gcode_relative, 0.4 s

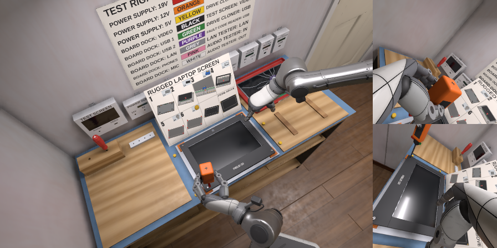R 676 -135 963, 0 -14 -99, 28 95 -13, 71, tips 9 -10 133, 16 107 136, 6 47 80, -11 43 72. L 549 189 1003, 93 -25 -27, -26 -97 1, 35, tips 14 -24 133, 25 -75 136, 7 -76 135, -11 -76 131. Base. Camera 339 298 1726, 51 -17 -85, -46 -88 -10

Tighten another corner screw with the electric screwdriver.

T1 G91 G1 X0.0 Y0.0 Z0.0 A0.0 B0.0 C0.0 S70.5
T2 G91 G1 X-0.1 Y0.1 Z-0.5 A0.0 B0.0 C0.0 S20.8
